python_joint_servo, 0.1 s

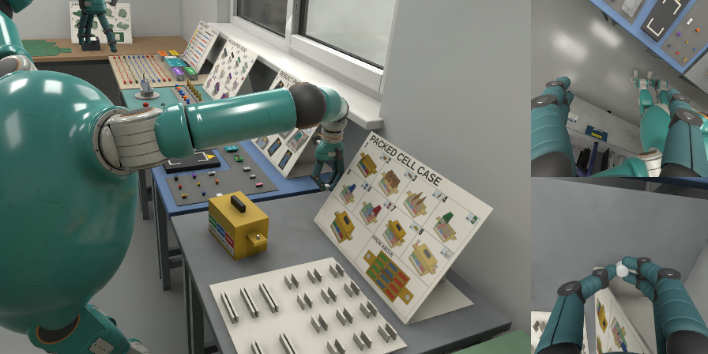R joints 109 65 -105 68 111 -70 42, 603 -351 82, 1 0 -100, 93 -36 1, 5, tips 0 -11 143, 12 12 145, -12 11 145. L joints 140 98 -83 104 -58 115 -48, 371 356 405, 0 -1 -100, 0 -100 1, 126, tips 0 75 145, 12 -74 147, -12 -74 147. Torso joints 435. Base. Camera -418 -883 696, 71 53 -46, 61 -79 5
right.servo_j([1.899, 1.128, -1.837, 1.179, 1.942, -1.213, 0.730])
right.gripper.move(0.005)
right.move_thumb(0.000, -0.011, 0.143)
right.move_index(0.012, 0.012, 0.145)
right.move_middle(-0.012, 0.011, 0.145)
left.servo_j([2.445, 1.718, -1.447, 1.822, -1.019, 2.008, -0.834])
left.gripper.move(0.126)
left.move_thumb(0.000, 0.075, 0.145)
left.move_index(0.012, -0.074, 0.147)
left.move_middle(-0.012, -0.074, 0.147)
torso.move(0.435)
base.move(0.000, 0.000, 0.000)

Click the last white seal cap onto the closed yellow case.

right.servo_j([1.982, 1.270, -1.841, 1.448, 1.891, -1.232, 0.870])
right.gripper.move(0.000)
right.move_thumb(0.000, 0.013, 0.129)
right.move_index(0.012, -0.009, 0.135)
right.move_middle(-0.012, -0.009, 0.135)
left.servo_j([2.446, 1.718, -1.447, 1.823, -1.019, 2.009, -0.833])
